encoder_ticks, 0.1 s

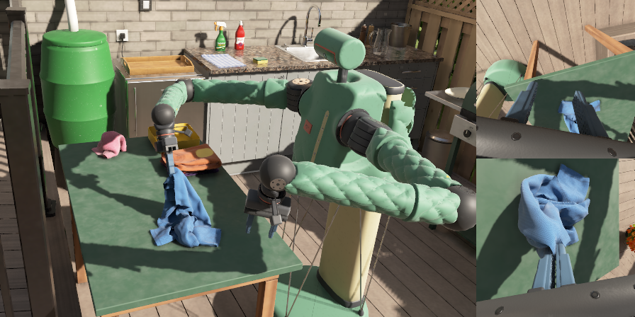R joints 82 42 -78 109 -82 72 -115, 737 -39 999, 0 47 -88, 0 88 47, 4. L joints 109 79 -96 101 -70 95 -96, 680 562 1111, 0 -26 -96, 86 -48 14, 51. Torso joints 625. Base. Camera 1232 1521 1856, -40 -81 -44, -91 41 7
2982,2526,1156,3287,1114,2867,739,4,3289,2948,953,3200,1248,3126,960,51,625,0,0,2048

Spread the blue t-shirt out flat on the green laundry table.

2958,2558,1149,3295,1098,2859,707,0,3289,2948,953,3200,1248,3126,960,51,625,0,0,2048
